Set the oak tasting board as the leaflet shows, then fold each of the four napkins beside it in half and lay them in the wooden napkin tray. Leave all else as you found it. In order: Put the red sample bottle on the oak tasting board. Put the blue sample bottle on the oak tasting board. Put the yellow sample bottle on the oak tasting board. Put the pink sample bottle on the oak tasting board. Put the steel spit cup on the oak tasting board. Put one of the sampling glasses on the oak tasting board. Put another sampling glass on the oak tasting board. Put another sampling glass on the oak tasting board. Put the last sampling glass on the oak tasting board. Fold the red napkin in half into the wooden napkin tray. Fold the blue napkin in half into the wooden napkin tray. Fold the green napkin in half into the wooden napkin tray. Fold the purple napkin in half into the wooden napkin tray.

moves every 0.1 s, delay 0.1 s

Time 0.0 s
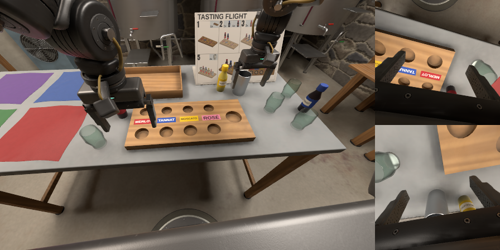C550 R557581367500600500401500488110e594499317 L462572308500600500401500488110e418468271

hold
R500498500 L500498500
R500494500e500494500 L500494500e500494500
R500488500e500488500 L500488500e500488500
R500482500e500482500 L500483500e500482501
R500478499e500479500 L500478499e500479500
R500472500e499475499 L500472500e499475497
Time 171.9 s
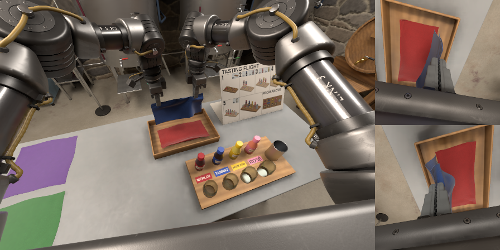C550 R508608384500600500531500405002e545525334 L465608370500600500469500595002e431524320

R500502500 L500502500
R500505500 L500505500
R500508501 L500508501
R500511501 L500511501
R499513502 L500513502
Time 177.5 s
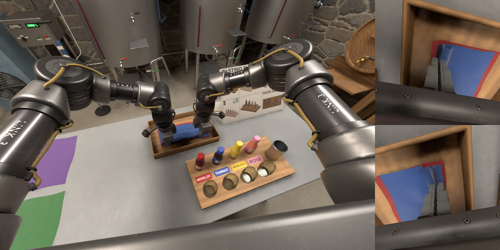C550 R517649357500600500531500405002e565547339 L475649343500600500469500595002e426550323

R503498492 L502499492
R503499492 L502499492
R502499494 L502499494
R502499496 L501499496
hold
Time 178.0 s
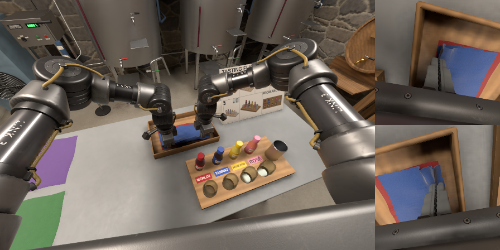C550 R518649353500600500531500405002e567546339 L476649339500600500469500595002e425549323

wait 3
R500499500 L500498500
R499497501 L500496501
R498493503 L499493503
R498489505 L499490505
R497486507 L498486507
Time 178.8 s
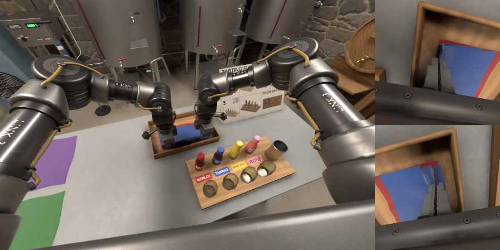C550 R518647354501600500531500405002e567544339 L476647340500600500469500595002e425548323

R496484508 L498484508
R496482510 L497482510
R496481511 L497481511
R496480512 L496481513
R495481513 L496481514
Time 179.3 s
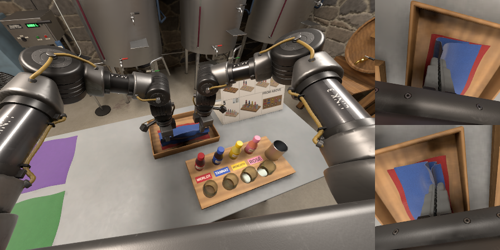C550 R516640358500600500531500405002e566540339 L475640344500600500469500595002e424543323

R495481515 L495481515
R494481516 L495481516e501484498
R494481517 L495481518
R494481518 L495481518
R495481518 L494481517
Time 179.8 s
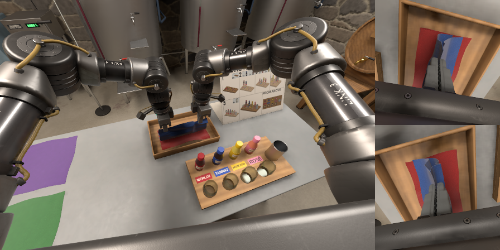C550 R513630366500600500531500405002e561534338 L472630353500600499469500595002e425535322

R495482518e487488497 L494481518
R494482518 L494482518
R494483518 L494484518
R494487517 L494487517501500500500
R494490518 L494490518
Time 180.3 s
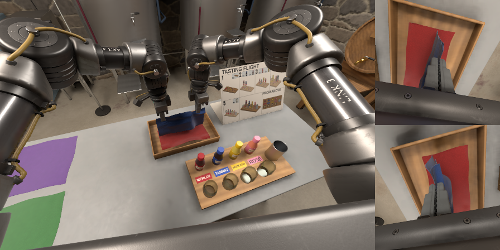C550 R511622374500600500531500405002e555530337 L469622361500600499469501595002e427532321

R494494518 L494493518
R494496519 L494496518
R495499518 L495499518
R495500517 L495500517
R496501514 L496500515
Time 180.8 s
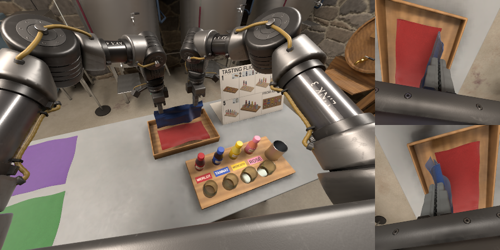C550 R508619384501600500531500405002e543532335 L466619370500600500469500595002e432532322

R496500512 L496500512
R497499508 L498500508
R498499505 L498499505
R499500502
L500500501
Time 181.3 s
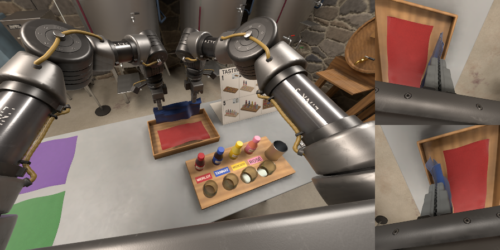C550 R507619388501600500531500405002e538535334 L465619375500600500469500595002e436533322

R500500500
L500500500
hold
hold
hold
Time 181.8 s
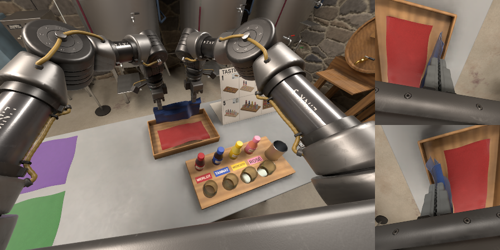C550 R506619388501600500531500405002e537535334 L465619375500600500469500595002e436533322

hold
hold
hold
hold
hold
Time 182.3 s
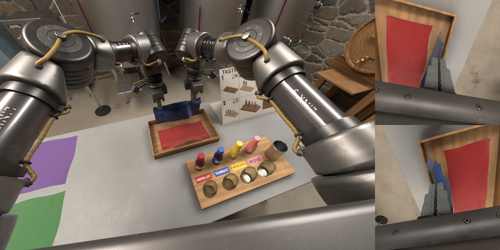C550 R506619388501600500531500405002e537535334 L465619375500600500469500595002e436533322

hold
R500501500 L500501499
R500503499 L500503499
R500505498 L500505499
R501507498 L501507498
R501510497500500501500 L501510497
R502511496 L502512495
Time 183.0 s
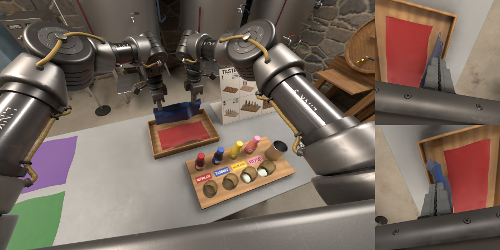C550 R506620388501600500531500405002e538536335 L465620375500600500469500595002e435534322

R503511494 L502512494
R503510493 L503510492
R503510490 L502508490
R503508488 L503507488
R504507487 L504507487
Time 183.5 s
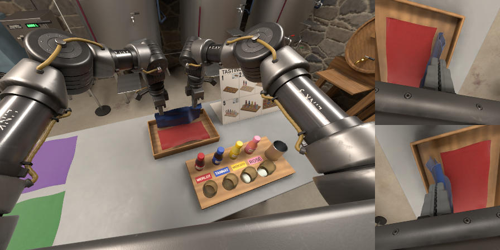C550 R508626385500600500531500405002e543538336 L466626371500600500469500595002e433537322

R505505486 L504507486
R505505486 L504505486e492497499
R505504485 L505504485
R505504484 L505503484
R505503483 L505504484
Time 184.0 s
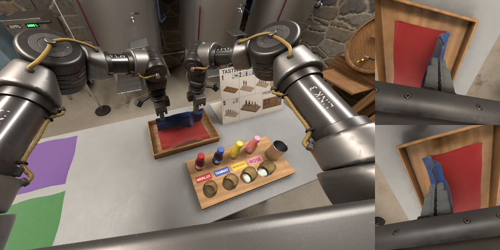C550 R510629378500600500531500405002e551537337 L468629365500600501469499595002e429536322

R505505484 L504505485
R504506485 L505507485
R504509487e509499500 L505509486
R504510487e508502501 L504510487
R505512488e508504501 L503511487
